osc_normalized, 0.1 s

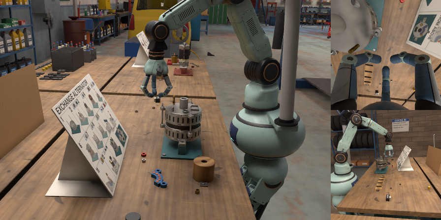R 444 221 179, 0 1 -100, 95 -30 0, 23, tips 0 -19 133, 17 9 133, -17 10 132. Base. Camera 358 1418 536, 4 -95 -32, -100 -5 3

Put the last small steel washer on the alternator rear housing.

[0.032, -0.123, -0.067, 0.001, 0.003, 0.039, 0.67, 0.000, 0.000, 0.000, 0.000, 0.000, 0.000, 0.000, 0.000, 0.000, 0.000, 0.000, 0.000]
